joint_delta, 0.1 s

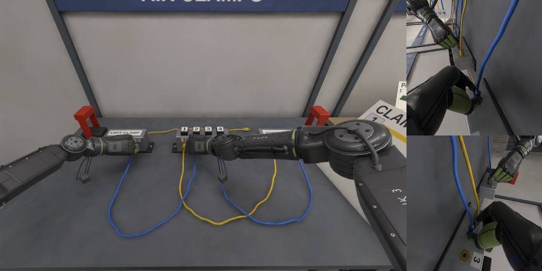R joints 93 15 -122 75 13 -11 29, 658 28 51, 81 1 -59, -2 100 0, 1, tips 18 37 123, 16 60 125, 7 45 63, -10 43 55, -22 42 51. L joints 66 53 -75 72 128 -32 -125, 654 288 52, 81 -2 -59, 3 100 0, 1, tips 18 -35 124, 16 -59 125, 7 -45 63, -10 -43 56, -22 -42 50. Torso joints 369. Base. Head 0 37. Camera 104 2 532, 80 0 -60, 0 -100 0

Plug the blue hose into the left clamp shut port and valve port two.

R497491495460504520499499t501534482i507464480m500500500r500500500l501499501 L502481509465503491487499t501464481i507535480m500500500r500501500l500500500 B500500500
